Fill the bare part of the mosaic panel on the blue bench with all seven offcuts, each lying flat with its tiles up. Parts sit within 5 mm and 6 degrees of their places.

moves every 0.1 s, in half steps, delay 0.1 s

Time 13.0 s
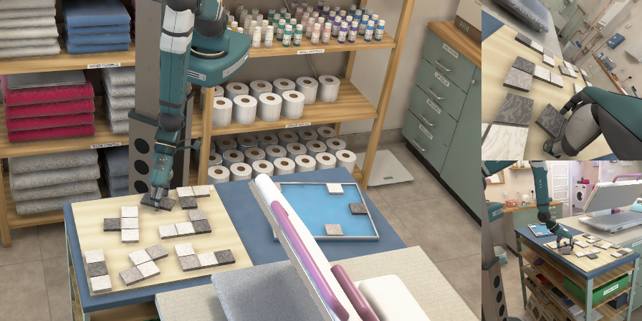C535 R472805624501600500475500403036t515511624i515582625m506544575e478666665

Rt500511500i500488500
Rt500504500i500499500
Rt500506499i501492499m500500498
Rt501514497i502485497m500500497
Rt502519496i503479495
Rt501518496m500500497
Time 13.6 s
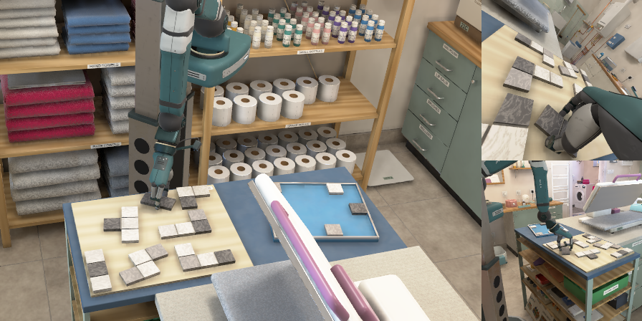C535 R472805624501600499475500403027t515518625i515575626m506544573e478666665

Rt501520496i503478495m500500497
Rm500500497
Rm500500497
hold
Rm500500497
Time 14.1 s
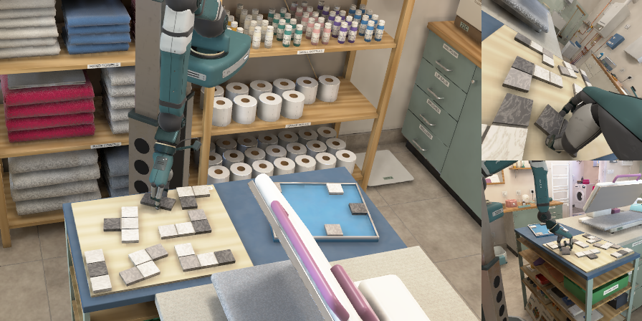C535 R471805624501600499475499403025t516519624i515574625m506544569e478666665

R500504502500504496500
R500504502499512492500m500500497
R496504502495526482500
R494504500490540475500t503520496m500501497
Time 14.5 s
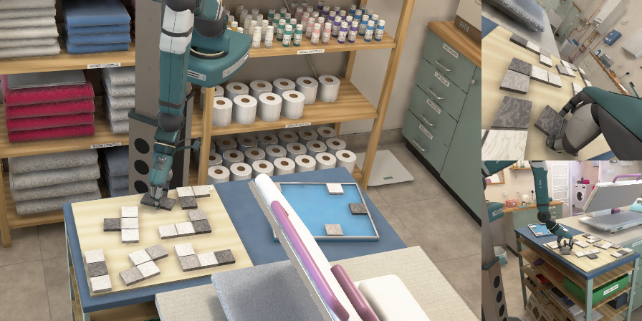C535 R472805624505600498469500405025t514519624i516574626m506544565e478666665

R492504501486546471500
R492506503482546469500
R494506502478544471500t508520496
R494508504476540471500
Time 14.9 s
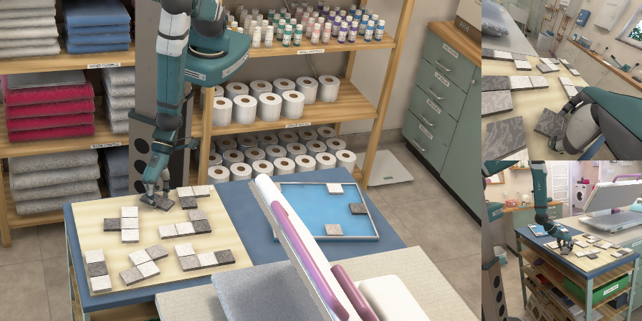C535 R471805624523596482440500420025t510519624i516574626m506545563e475668665

R494510504474536474500
R496510504475532478500
R496508502481522483500
R496506500490512493500
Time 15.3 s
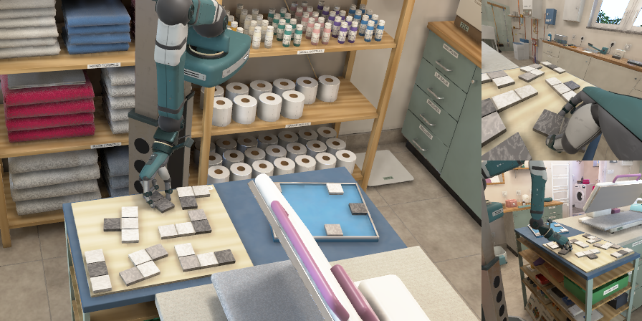C535 R471805624533585460422500437025t515519624i516574626m506545563e473673662

R498504498504494506500
R498500494519476519500
R499494492526466526500
R501484492526464526500
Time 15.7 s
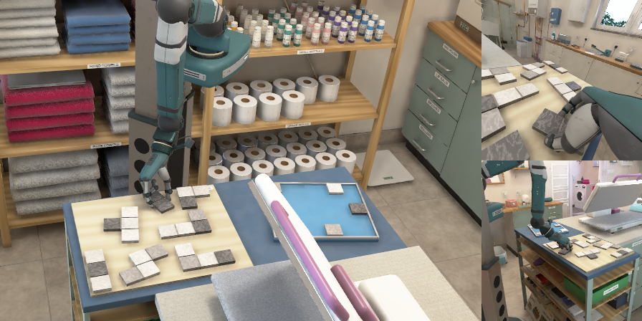C535 R470805623529590469428499430026t518518625i516573625m506545563e473672663

R504466496515476517500
R506452500504490506500
R518464501502494500500
R536482498502492500500
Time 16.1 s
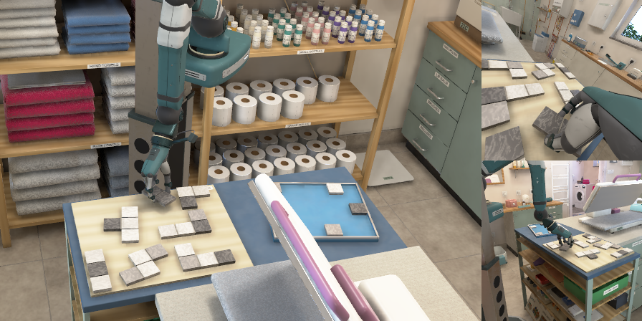C535 R471798623524595482440500420026t518518625i516573626m506545563e476663668

R568494492500484500500
R598498490500476500500
R618500490500472500500t500521496
R626500490500470500500
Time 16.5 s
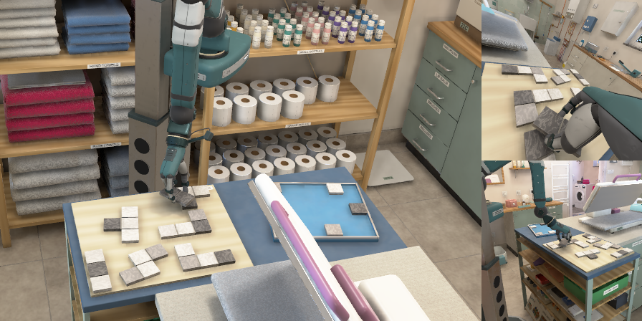C535 R487797622526596486452500413026t518518625i516573626m506545563e484661668

R632500490500468498500
R636500491500468498500
R636500491500468498500
R636500489500470498500
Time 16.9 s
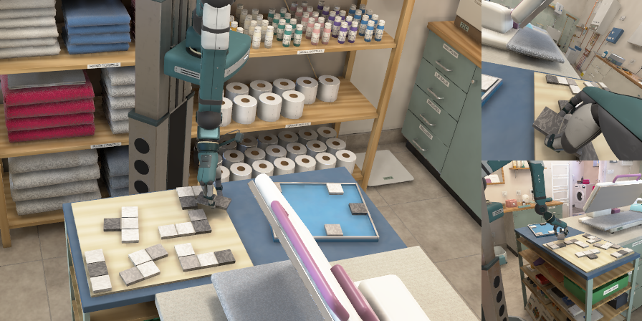C535 R515797620529596492473500404026t517518625i516573626m506545563e500661667

R634502489500470498500
R636504491500470500500
R634504491500472498500
R630504492500476498500
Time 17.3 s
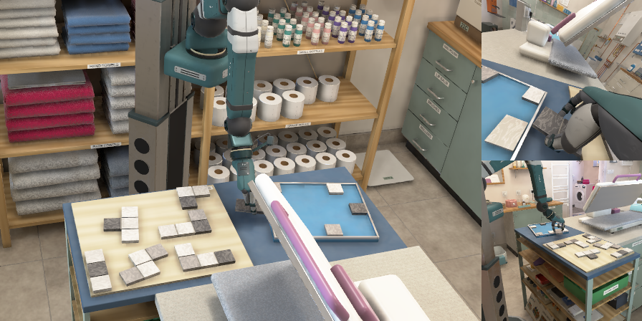C535 R543798618529596499495500400026t517518625i516573626m506545563e516663668

R614504495500480498500
R592502496500484498500
R560500496500490500500
R532500498498494500500
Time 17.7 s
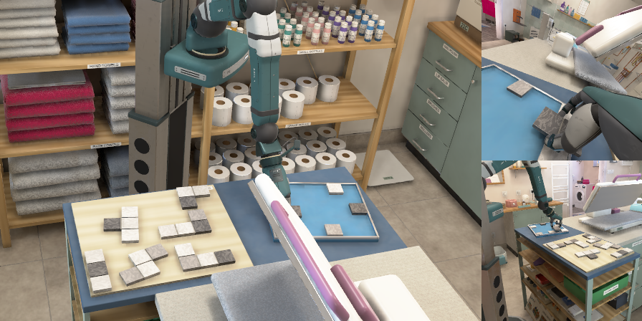C535 R565799616530595503509500400026t517518625i516573626m506545563e528667670

R514498501
R504498502500500498500t500521495
hold
hold
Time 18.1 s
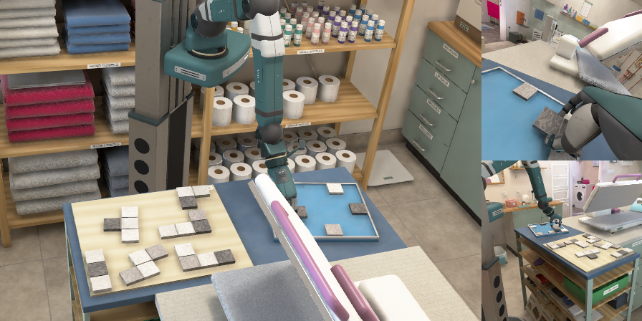C535 R567799616530595503511500401026t517518625i516573626m506545563e530668671

R500500496
R500500494500498502500
hold
R500500496
